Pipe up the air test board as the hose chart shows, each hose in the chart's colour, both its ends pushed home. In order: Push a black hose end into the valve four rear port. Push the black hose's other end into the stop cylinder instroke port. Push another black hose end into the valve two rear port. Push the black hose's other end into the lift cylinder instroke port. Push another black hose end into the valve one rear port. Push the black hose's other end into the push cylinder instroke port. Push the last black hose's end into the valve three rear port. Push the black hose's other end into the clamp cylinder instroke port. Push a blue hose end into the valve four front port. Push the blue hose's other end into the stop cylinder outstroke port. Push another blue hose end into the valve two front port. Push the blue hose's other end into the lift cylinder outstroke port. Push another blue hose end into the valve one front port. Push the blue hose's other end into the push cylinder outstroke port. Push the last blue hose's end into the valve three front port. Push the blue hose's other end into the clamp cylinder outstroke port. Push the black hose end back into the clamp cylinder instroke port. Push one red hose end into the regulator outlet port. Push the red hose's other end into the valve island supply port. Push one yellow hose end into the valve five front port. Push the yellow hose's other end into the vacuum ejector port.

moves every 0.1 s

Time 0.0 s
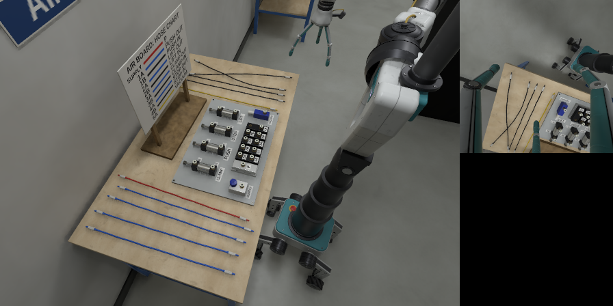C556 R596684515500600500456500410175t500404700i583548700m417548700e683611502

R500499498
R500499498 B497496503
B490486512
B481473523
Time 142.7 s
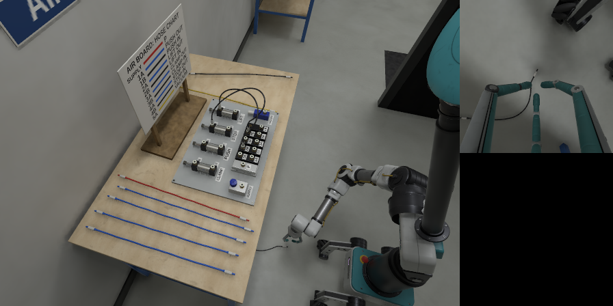C556 R596914371502600499488500401023t500482699i516509699m485509700e661804423

R500529500e508538494
R498525501e507536495
R496518501501500502500e507533497
R495508502e507525497
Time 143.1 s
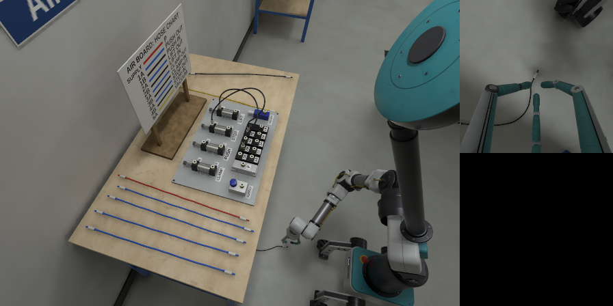C556 R595922371501600500488500401023t500482699i516509699m485509700e663816421

R496501501
hold
hold
hold
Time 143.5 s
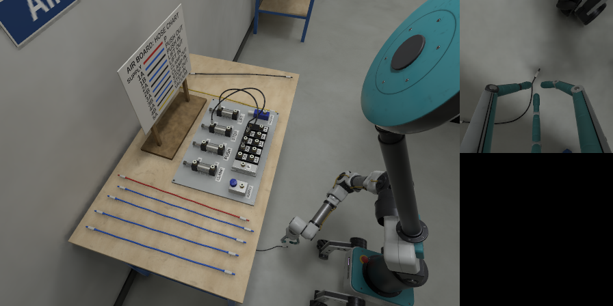C556 R594922371500600500488500401023t500482699i516509699m485509700e665820421

hold
hold
R498509499500499500500t500501500
R496519499
R492533499500498500500
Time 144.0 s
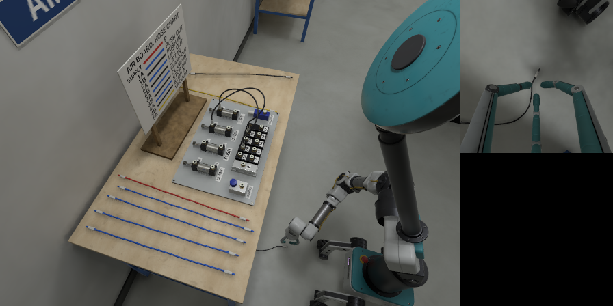C556 R593925371500600500488500401023t500482699i516509699m485509700e664820420

R490542499500497500500
R488549500500496500500
R488551499
R490548499500497501500
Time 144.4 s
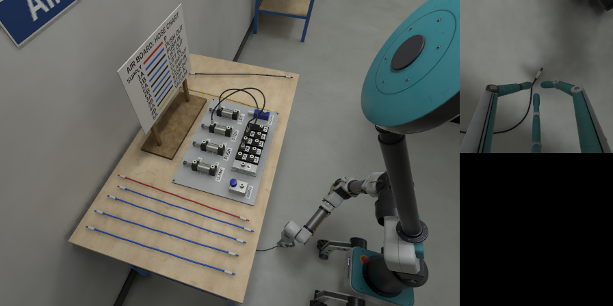C556 R590941371501600500492500400023t500483699i516509699m485509700e658824412

R492542499
R496534500
R498526499
R500516500
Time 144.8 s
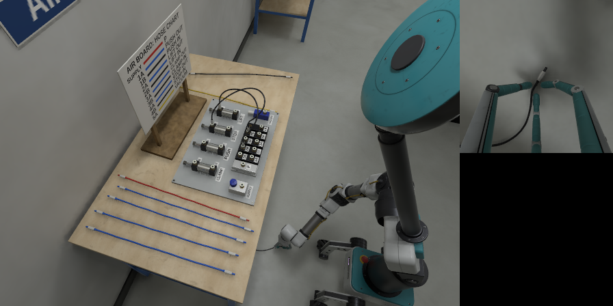C556 R587954371500600500494500400023t500483699i516509699m485509700e653826404

R500509500
hold
hold
hold
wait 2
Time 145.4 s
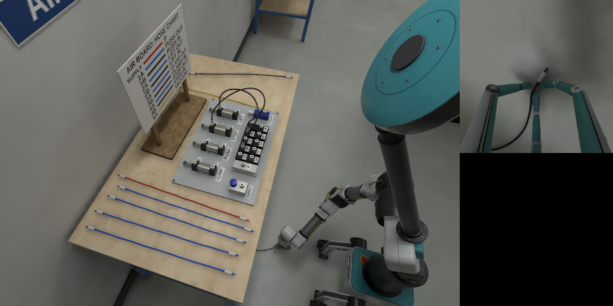C556 R587956371500600500494500400023t500483699i516509699m485509700e652827402

hold
R500499501
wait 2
R500500500
R500501500
R500503500
R501503500
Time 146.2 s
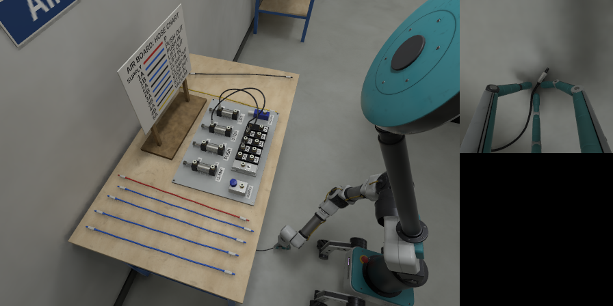C556 R587957371500600500494500400023t500483699i515509699m485509700e652827402

R501503500
R501503500i500499500
R500504500
R500504500
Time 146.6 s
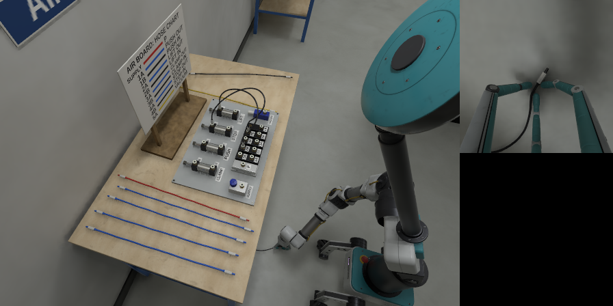C556 R587958371500600500494500400022t500483699i516509699m485509699e651827401

R500499500
Ri499499501
hold
hold
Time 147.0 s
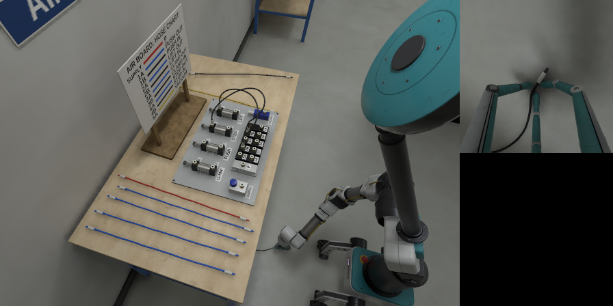C556 R587958371500600500494500400022t500483699i515508700m485509699e651827401

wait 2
Rt500504500i496498500m503498500
Rt500505500i495497500m504498500
Rt500505500m504498500
Rt500505500i494497499m504498500
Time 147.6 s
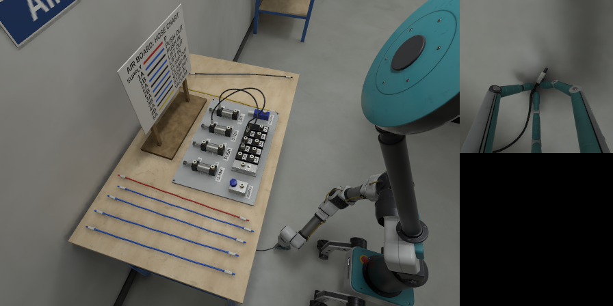C556 R587958371500600500494500400014t500488699i514508700m489507699e651827401

Rt500505500i494497499m504498500
Rt500505500i494497499m504497500
Rt500506500i496497500m505497500
Rt500507500i495496500m505496500
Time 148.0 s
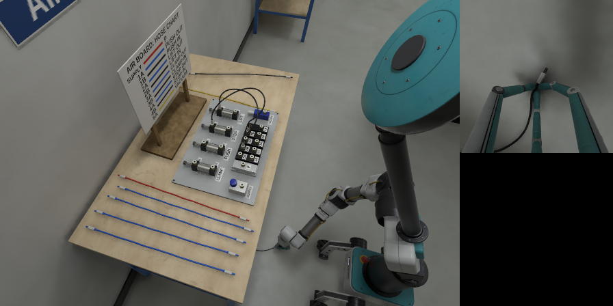C556 R587958371500600500494500400009t500490701i509507700m491507701e651827401

R501500500t500502499i495496499m506495499
R501497500i493495499m507494499
R501493500m508494498
R501485501i494495499m507495499
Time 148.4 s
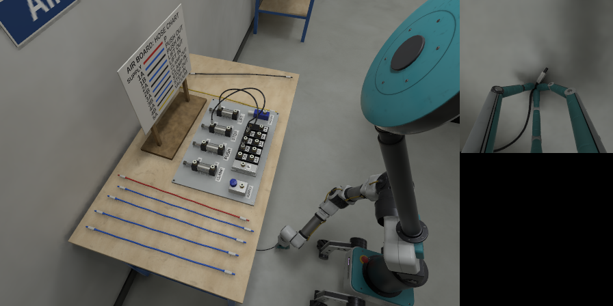C556 R587957371500600500494500400005t500488701i506504701m494504701e652827402

R500478500i493495499m508495499
R500470500t500506498i494496497m506496497
R500463499t500513496i487492494m513492494
R500456499t500518493i481488490m520489490
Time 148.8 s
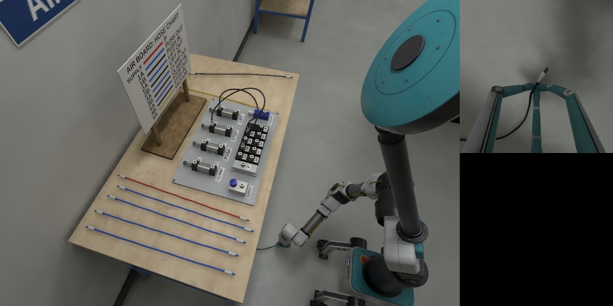C556 R587947371500600500494500400002t500489701i503504700m495503701e655826407

R501452500t500519493i481487490m521487489
R501450500
R500450500
R500454499
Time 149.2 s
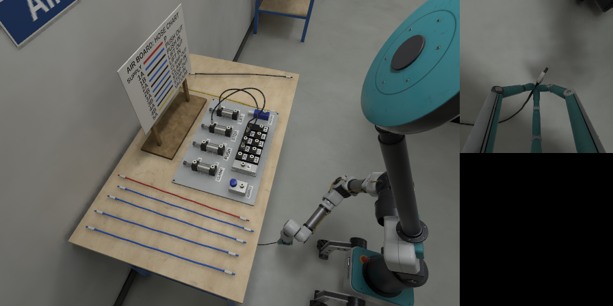C556 R587930371499600500494500400001t500490700i503504700m495503701e659822415

R500461500
R500472500
R500483500
R500491499
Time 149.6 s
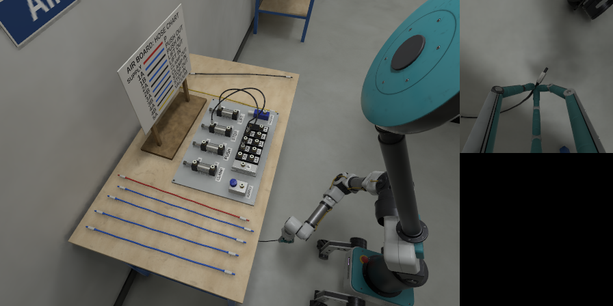C556 R587921371500600500494500400001t500490700i503504700m495503701e660820419

hold
hold
hold
hold
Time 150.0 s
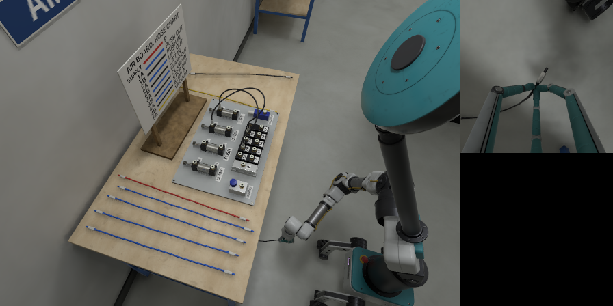C556 R587921371500600500494500400001t500490700i503504700m495503701e660820419

hold
hold
R500498500
R499496500
R499492500e498493500
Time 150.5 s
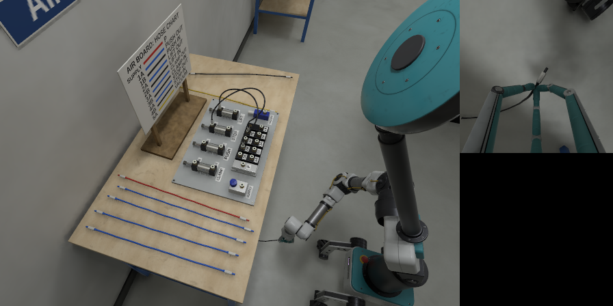C556 R587920371500600500494500400001t500490700i503504700m495503701e660820419

R498487500e499488498
R498482500501499501500e500483497
R499480500e501480495
R499476500e501477495
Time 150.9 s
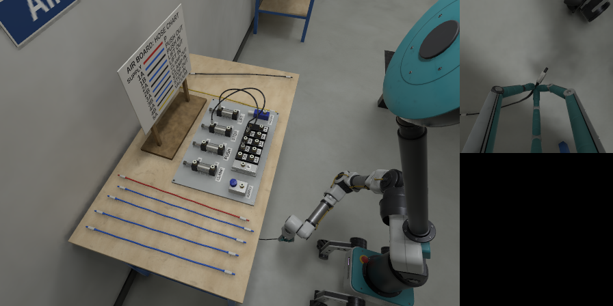C556 R586915371499600500494500400001t500490700i503504700m495503701e660815419

R499472500e502474495
R499468500e502472496
R499467500e503471497
R499469500e502471496
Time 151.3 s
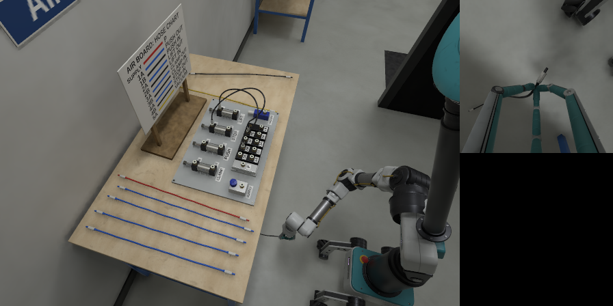C556 R586905371499600501494501400001t500490700i503504700m495503701e661806417

R500471500e502471496
R500472500e502471495
R500472500e502471495
R500472500e502471495
